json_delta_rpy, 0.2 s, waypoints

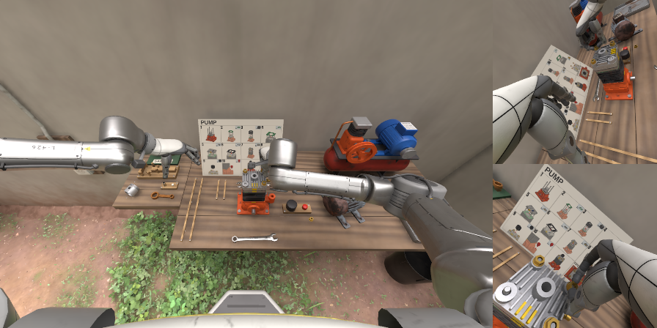R 589 -70 219, 0 1 -100, 99 12 0, 2, tips 18 39 122, 19 64 124, 7 49 67, -11 46 60. L 548 235 280, 0 0 -100, -62 79 0, 104, tips 9 10 133, 25 -111 135, 7 -113 136, -11 -113 132. Base. Head 0 49. Camera 134 1 780, 66 0 -75, 0 -100 0

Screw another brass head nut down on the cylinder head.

{"right": {"position": {"x": -0.7, "y": 1.9, "z": 0.1}, "rotation": {"roll": -0.5, "pitch": -0.5, "yaw": -13.0}, "grip": 0.00, "thumb": {"thumb_x": 0.0, "thumb_y": 13.1, "thumb_z": -5.0}, "index": {"index_x": 2.3, "index_y": -14.1, "index_z": -7.4}, "middle": {"middle_x": 0.0, "middle_y": -0.8, "middle_z": 0.6}, "ring": {"ring_x": 0.0, "ring_y": -0.8, "ring_z": 0.6}}, "left": {"position": {"x": 0.3, "y": 0.3, "z": -0.3}, "grip": 0.99, "thumb": {"thumb_x": 0.5, "thumb_y": -0.5, "thumb_z": 0.0}, "index": {"index_x": 0.0, "index_y": -1.0, "index_z": -0.1}, "middle": {"middle_x": -0.1, "middle_y": 0.1, "middle_z": 0.2}, "ring": {"ring_x": 0.0, "ring_y": -0.2, "ring_z": 0.0}}, "base": {"forward": -0.1, "left": -0.1, "turn_left": 0.0}}
